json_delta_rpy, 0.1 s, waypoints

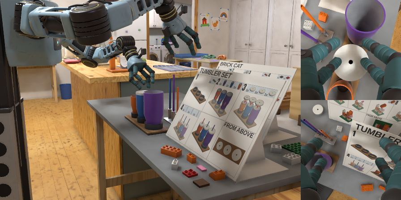R 584 -172 338, 49 35 -80, 58 -82 0, 84, tips 19 -50 131, 19 51 131, -19 50 131, -19 -50 131. L 469 16 184, 32 -56 -77, -86 -50 0, 31, tips 18 24 131, 19 -24 131, -19 -24 132, -19 24 131. Base. Camera 272 -1247 386, 16 96 -21, 99 -17 -1

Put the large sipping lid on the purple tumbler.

{"right": {"position": {"x": -0.3, "y": -0.1, "z": 15.0}, "rotation": {"roll": -0.2, "pitch": 0.1, "yaw": 0.9}, "grip": 0.76, "thumb": {"thumb_x": -0.1, "thumb_y": -0.3, "thumb_z": -0.1}, "index": {"index_x": 0.0, "index_y": 0.1, "index_z": -0.1}, "middle": {"middle_x": 0.0, "middle_y": 1.0, "middle_z": -0.1}, "ring": {"ring_x": 0.0, "ring_y": -1.0, "ring_z": -0.1}}, "left": {"position": {"x": -0.9, "y": 3.0, "z": 12.8}, "rotation": {"roll": 0.3, "pitch": 0.0, "yaw": 0.0}, "grip": 0.42, "thumb": {"thumb_x": 0.0, "thumb_y": 11.5, "thumb_z": 0.0}, "index": {"index_x": 0.0, "index_y": -11.0, "index_z": 0.0}, "middle": {"middle_x": 0.0, "middle_y": -11.5, "middle_z": 0.0}, "ring": {"ring_x": 0.0, "ring_y": 11.0, "ring_z": 0.0}}}
